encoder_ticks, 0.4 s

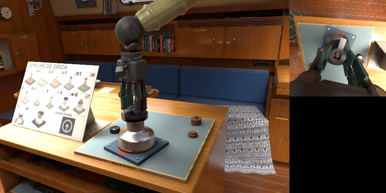R joints 122 19 44 86 -53 -62 -35, 839 -80 169, 1 1 -100, 98 -19 0, 46. Torso joints 667. Base. Camera 446 522 435, 48 -82 -32, -87 -49 -5
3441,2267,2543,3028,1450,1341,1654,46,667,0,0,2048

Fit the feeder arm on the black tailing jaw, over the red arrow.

3435,2265,2538,3031,1447,1352,1656,38,667,0,0,2048
